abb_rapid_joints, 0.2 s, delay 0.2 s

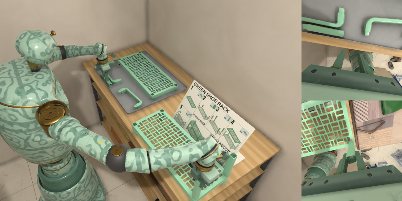R joints 105 70 -91 47 127 -115 14, 466 -664 991, 0 0 -100, 3 -100 0, 24. L joints 65 50 -55 112 119 -131 97, 463 254 912, 1 0 -100, -5 -100 0, 40. Torso joints 290. Base. Camera 82 -937 1825, 38 63 -68, 85 -53 -1
T_ROB_R: MoveAbsJ [104.6,69.9,-91.4,47.1,127.0,-115.0,13.7], vmax, fine, tool0;
T_ROB_R: g_MoveTo 24.2;
T_ROB_L: MoveAbsJ [65.2,49.5,-55.5,111.6,119.4,-130.5,97.5], vmax, fine, tool0;
T_ROB_L: g_MoveTo 39.7;
Set_torso [290.4];
Set_base [0.0,0.0,0.0];

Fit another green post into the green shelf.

T_ROB_R: MoveAbsJ [104.2,70.1,-91.3,47.2,127.3,-114.4,13.9], vmax, fine, tool0;
T_ROB_R: g_MoveTo 0.2;
T_ROB_L: MoveAbsJ [65.1,49.5,-55.4,111.6,119.4,-130.5,97.4], vmax, fine, tool0;
